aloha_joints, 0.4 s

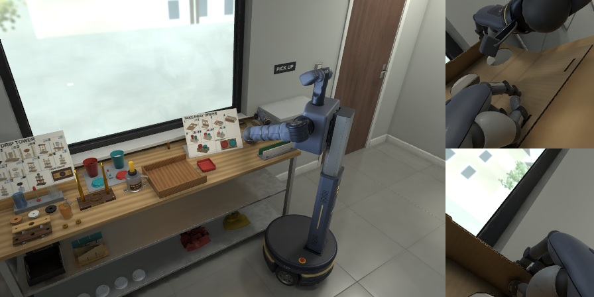R joints 13 33 -23 81 -76 -49 110, 646 -440 922, 76 -47 -44, 38 -22 90, 0, tips 15 40 123, 21 52 124, 1 52 124, -12 52 121, -27 58 108. L joints 70 -4 -121 56 52 6 41, 532 -211 804, 7 -39 -92, -38 84 -39, 0, tips 33 -78 94, 29 -110 121, 6 -40 64, -10 -37 59, -22 -38 54. Torso joints 739. Base. Camera -381 1742 2041, 45 -73 -51, -85 -53 1
[1.230, -0.076, -2.119, 0.984, 0.900, 0.109, 0.718, 0.00, 0.033, -0.078, 0.094, 0.029, -0.110, 0.121, 0.006, -0.040, 0.064, -0.010, -0.037, 0.059, -0.022, -0.038, 0.054, 0.228, 0.583, -0.406, 1.412, -1.323, -0.850, 1.917, 0.00, 0.015, 0.040, 0.123, 0.021, 0.052, 0.124, 0.001, 0.052, 0.124, -0.012, 0.052, 0.121, -0.027, 0.058, 0.108, 0.739, 0.000, 0.000, 0.000]

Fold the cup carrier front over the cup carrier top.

[1.238, -0.098, -2.160, 0.963, 0.909, 0.107, 0.744, 0.00, 0.032, -0.077, 0.095, 0.027, -0.099, 0.125, 0.006, -0.040, 0.064, -0.010, -0.038, 0.058, -0.022, -0.038, 0.054, 0.093, 0.614, -0.335, 1.729, -1.133, -0.921, 1.645, 0.00, 0.021, 0.078, 0.100, 0.020, 0.036, 0.116, 0.005, 0.040, 0.117, -0.011, 0.044, 0.117, -0.028, 0.057, 0.108, 0.739, 0.000, 0.000, 0.000]
